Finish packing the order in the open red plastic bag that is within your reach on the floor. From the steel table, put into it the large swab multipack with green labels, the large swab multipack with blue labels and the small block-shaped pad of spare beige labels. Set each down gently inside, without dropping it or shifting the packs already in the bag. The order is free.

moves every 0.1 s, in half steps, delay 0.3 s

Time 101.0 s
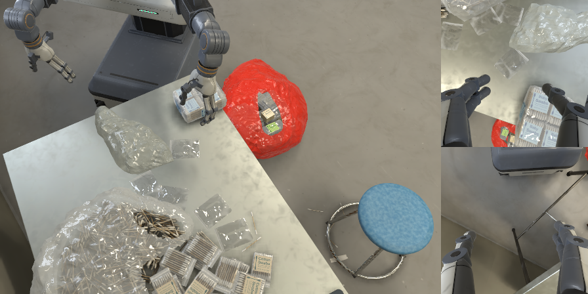C561 R350754469500600500596500473126t500425646i512574647m488574647e355693494 L481734412474592470428503570084t500555646i512454647m488453647e490681456

L470518394491468498500t500491500
L465524398491468498500t500496500i500506500m500507500
L463528401494468498500i500501500m500501500
L460532414494474498500t500494499i500504499m500504499
L459534428496482499500t500498500i500498500m500498500
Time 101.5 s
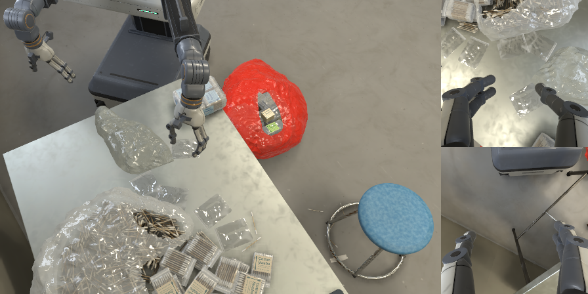C561 R350754469500600500596500473126t500425646i512574647m488574647e355693494 L474738383485590459411506546064t500542646i512461647m488461647e480685435

L466526452t500499500i500498500
L477518470498496499500m500497500
L489506489
hold
hold
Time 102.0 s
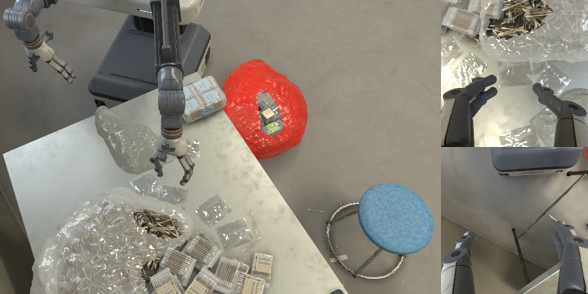C561 R350754469500600500596500473126t500425646i512574647m488574647e355693494 L465746364493589454405508530060t500539646i512462646m488463647e468692417

hold
L501502498t500496500i500504500m500504500
L500506493500502500500t500488500i500512500m500512500
L501516486498504499500t500488500i500512500m500512500
L502522481500504497500t500499500i500501500m500501500
L501528478500504497500t500491498i500507499m500507499
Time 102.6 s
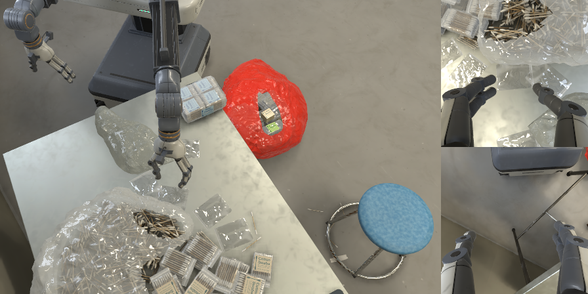C561 R350754469500600500596500473126t500425646i512574647m488574647e355693494 L464747363493588454405508530060t500539646i512462646m488462646e466694416

L503528477500504497500t500496500i500504500m500504500
L501530478500504497500t500491498i500506499m500506499
L503528480500504497500t500483495i500513497m500513497
L501522486500504500500t500501500i500501500m500501500
L502516491500502500500i500498501m500498501
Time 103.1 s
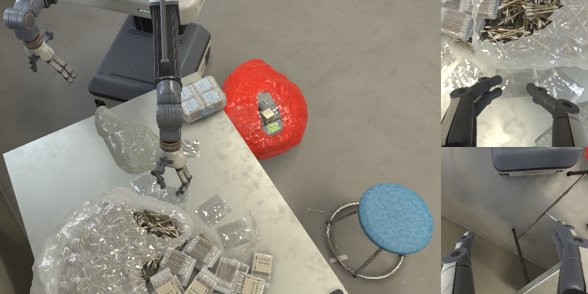C561 R350754469500600500596500473126t500425646i512574647m488574647e355693494 L464753358493589454406510533036t500526645i512473646m488473646e466699411

L500514497
L499512502
L499510502
L500508500
L500506500
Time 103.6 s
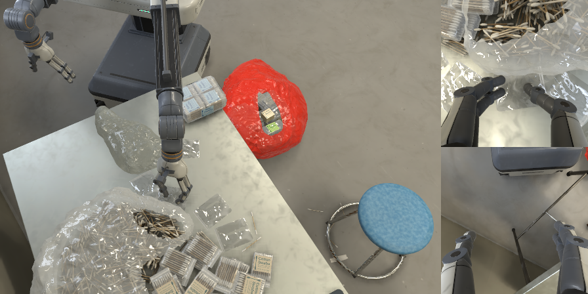C561 R350754469500600500596500473126t500425646i512574647m488574647e355693494 L464760354493589454407511535031t500524645i512476646m488476646e467705407

hold
L500500503
hold
Lt500501501
hold
hold
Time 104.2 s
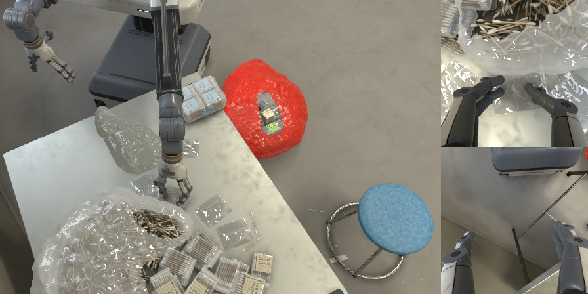C561 R350754469500600500596500473126t500425646i512574647m488574647e355693494 L464762354493589454407511535033t500525645i512476646m488476646e467707407

L503500502
L506500505500496500500
L514500508500492500500
L520502510500488500500
L523502513501484498500
L525500514501480498500
L525502514500480497500
L525502514500478497500
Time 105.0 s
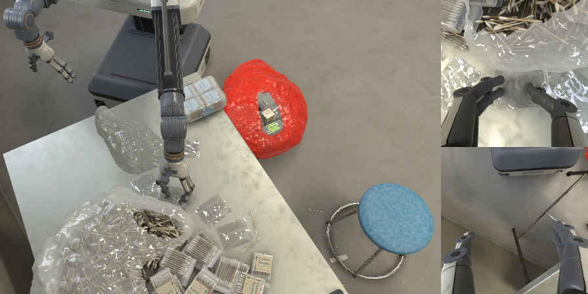C561 R350754469500600500596500473126t500425646i512574647m488574647e355693494 L467762355495588454405510531033t500526646i512476646m488476646e468707408

L525502514500476500500
L525502514500476500500
L526502515501476498500
L525502514501474498500t500499500
L525502514500474497500
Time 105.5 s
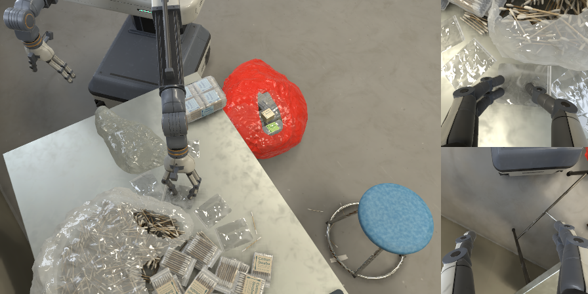C561 R350754469500600500596500473126t500425646i512574647m488574647e355693494 L472762358503589454401510513034t500527646i512476646m488476646e469707411

L525502514500472497500
L525502514501472498500
L525502514501472498500
L525502514501472498500
L522502514501472498500t500498500
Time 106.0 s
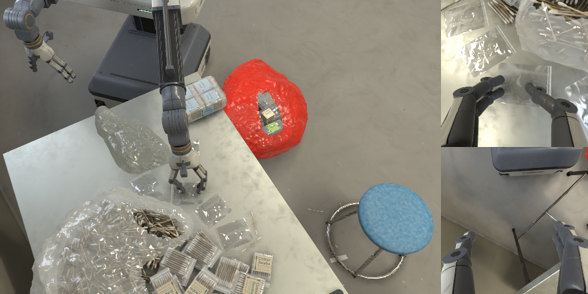C561 R350754469500600500596500473126t500425646i512574647m488574647e355693494 L479762362514588455401510490034t500527646i512476646m488476646e468707413

L520502513501474498500
L519500512501476498500
L516500509501482498500
L511500506500488497500
L506500505498492499500
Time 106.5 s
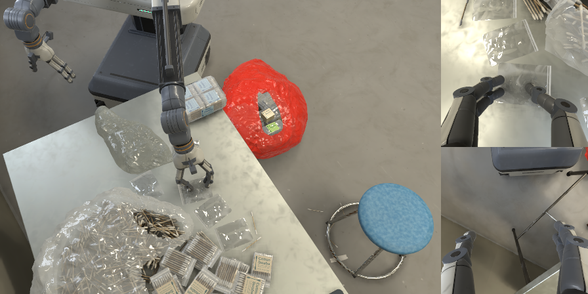C561 R350754469500600500596500473126t500425646i512574647m488574647e355693494 L484762365523589460406510467033t500526646i512476646m488476646e468706414

L503500502500496500500
hold
Lt500500499
hold
L502494501
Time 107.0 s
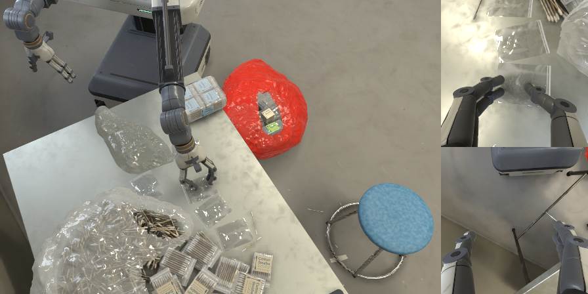C561 R350754469500600500596500473126t500425646i512574647m488574647e355693494 L487762366527589463410510458032t500525646i512476646m488476646e468707414

L499486502t500501500
L492472501501504498500
L478464499501506498500t500501501
L456466494502514501500
L435472493502520501500
L420478492503526502500
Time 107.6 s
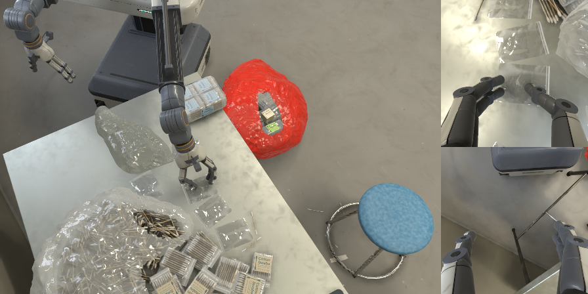C561 R350754469500600500596500473126t500425646i512574647m488574647e355693494 L486760366527589463409511459033t500525645i512476646m488476646e468705413

L412480490503528502500
L410490489503528502500
L409500491503528502500
L412510490504528501500
L413514492504528501500
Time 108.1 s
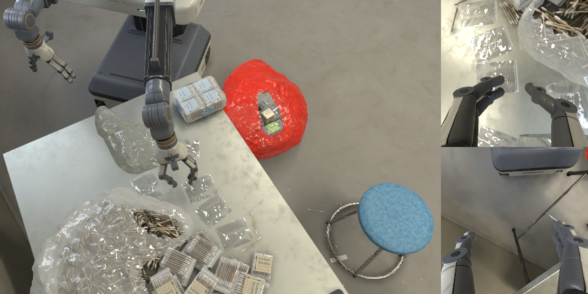C561 R350754469500600500596500473126t500425646i512574647m488574647e355693494 L469754364520590461403511476033t500526646i512476646m488476646e457699413

L428518492503524502500
L448518495500516503500
L474518498502510501500
L490518500
L499516502500500500500
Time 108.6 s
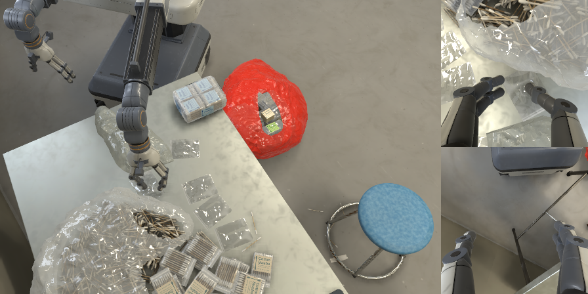C561 R350754469500600500596500473126t500425646i512574647m488574647e355693494 L447757362509591461401510500033t500526646i512476646m488476646e444700411

L502512501
L503506502
L504502501
L512502501
L520500500500498500500
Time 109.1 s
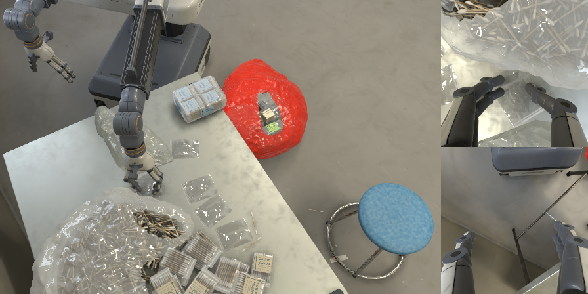C561 R350754469500600500596500473126t500425646i512574647m488574647e355693494 L443762361507592461401510504033t500526646i512476646m488476646e442705410

L527500501500496500500t500499500
L529500502500496500500
L530500500500496500500
L530500500501496498500
L527500501500496497500
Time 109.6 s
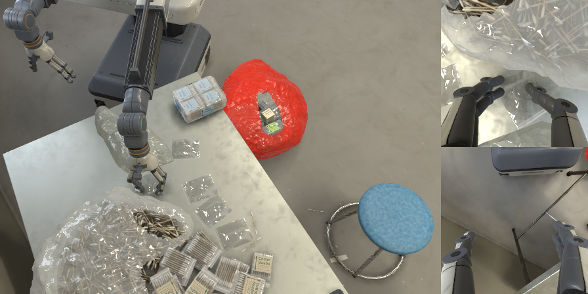C561 R350754469500600500596500473126t500425646i512574647m488574647e355693494 L447762361507592461400509503034t500527646i512476646m488476646e444705410

L524500501498496499500
L517494501
L512484501t500503499i500495500m500495500
L506470502501500498500t500505499
L506458505503500500500t500505500
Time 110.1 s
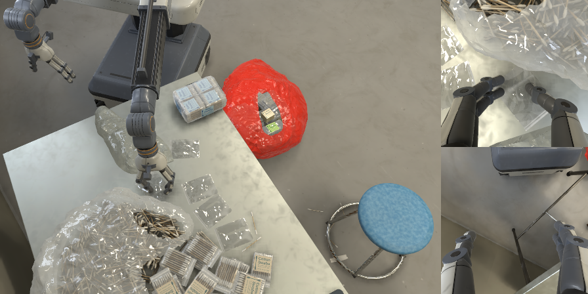C561 R350754469500600500596500473126t500425646i512574647m488574647e355693494 L453762361509592461400509500033t500526646i512476646m488476646e449705410

L517454518507498500500
L530452530510498503500i500499500m500499500
L543450546516498505500
L551452555521498506500
L551460562524498505500
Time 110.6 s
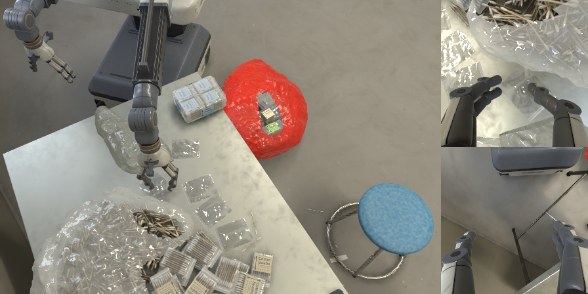C561 R350754469500600500596500473126t500425646i512574647m488574647e355693494 L456755363509592463400509499043t500531645i512471646m488471646e452699410

L543472566524498505500
L531492574522498507500
L521510581521498506500
L514522584521498506500
L512526580522500504500
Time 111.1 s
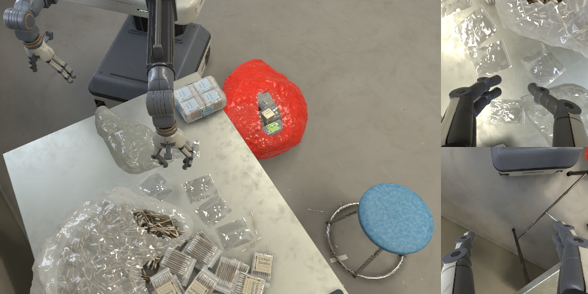C561 R350754469500600500596500473126t500425646i512574647m488574647e355693494 L468746377505598480400505499043t500531645i512470646m488470646e463688414

L510520563518500503500
L507514543510498503500
L503504522506498502500
hold
hold
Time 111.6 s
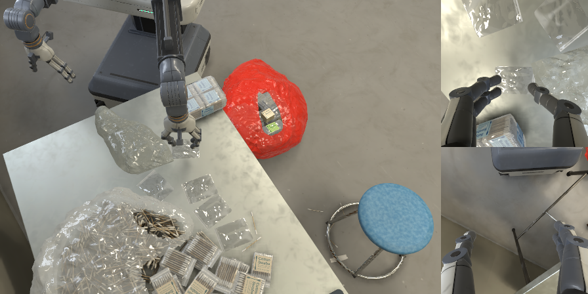C561 R350754469500600500596500473126t500425646i512574647m488574647e355693494 L472751397501600497400501499043t500531645i512470646m488470646e469691423

hold
L499504502
L497510500
L496520502500498500500
L495526504500496500500
